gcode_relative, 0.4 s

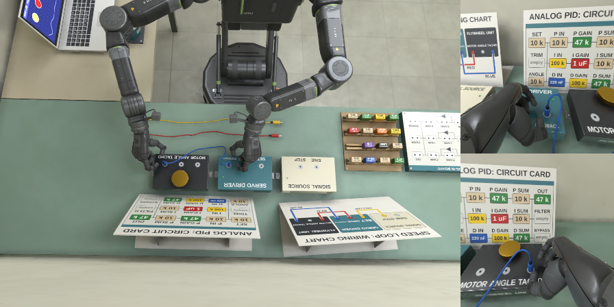R 668 -357 895, 27 51 -82, 93 -36 8, 16, tips 19 24 106, 18 67 107, 6 43 68, -10 41 59, -22 41 53. L 666 -89 893, 24 -51 -83, -93 -37 -4, 15, tips 18 -25 107, 18 -66 107, 7 -44 68, -10 -42 59, -22 -40 54. Base. Camera 948 -136 2066, -26 3 -97, -1 100 3

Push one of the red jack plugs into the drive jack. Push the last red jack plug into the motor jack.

T1 G91 G1 X-14.8 Y-17.1 Z6.4 A-15.2 B3.5 C1.8 S15.2
T1 M100 (thumb) -0.9 -0.4 0.2
T1 M100 (index) -0.5 1.5 0.0
T1 M100 (middle) 0.0 1.1 3.0
T1 M100 (ring) 0.1 -1.5 2.9
T1 M100 (little) 1.0 -1.6 4.5
T2 G91 G1 X-21.0 Y28.9 Z3.6 A14.6 B5.0 C0.2 S14.8
T2 M100 (middle) 0.0 0.1 4.7
T2 M100 (ring) 0.1 0.2 2.7
T2 M100 (little) 0.9 1.1 3.5
